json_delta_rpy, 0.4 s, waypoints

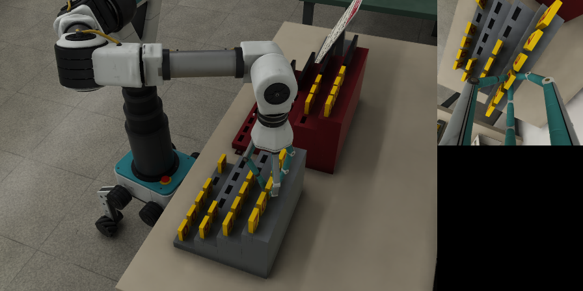R 677 -314 963, 0 0 -100, 99 15 0, 16, tips 0 -11 201, 14 9 200, -13 9 200. Base. Camera 985 -941 1772, -41 59 -70, 85 53 -5

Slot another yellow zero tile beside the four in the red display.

{"arm": {"position": {"x": 0.0, "y": 0.0, "z": 14.0}, "rotation": {"roll": 0.1, "pitch": 0.2, "yaw": 0.0}, "grip": 0.01, "thumb": {"thumb_x": 0.0, "thumb_y": 10.1, "thumb_z": -3.1}, "index": {"index_x": -0.9, "index_y": -7.1, "index_z": -1.2}, "middle": {"middle_x": 1.9, "middle_y": -7.5, "middle_z": -1.6}}, "base": {"forward": -0.1, "left": 0.6, "turn_left": 0.0}}
